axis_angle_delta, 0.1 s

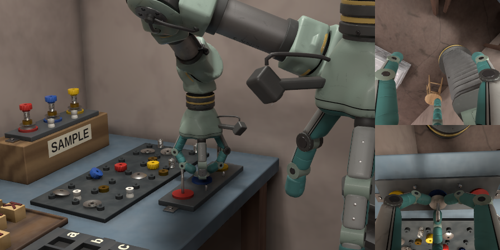R 138 -555 26, 0 0 -100, 100 -10 0, 29, tips 0 -22 132, 20 11 132, -20 11 132. L 444 86 259, 0 0 -100, 0 -100 0, 142, tips 0 82 147, 71 -41 147, -71 -41 147. Base. Camera 826 362 468, -56 -78 -28, -81 59 -2

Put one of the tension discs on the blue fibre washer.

right position: 0.0 0.0 -0.9; rotation: -0.99 0.02 -0.10 0.1; gripper: 1.4; thumb: 0.0 0.3 -0.2; index: -0.6 -0.3 -0.3; middle: 0.6 -0.4 -0.3
left position: 0.0 0.0 0.0; rotation: -0.99 -0.03 0.17 0.1
base: 0.0 0.0 0.0
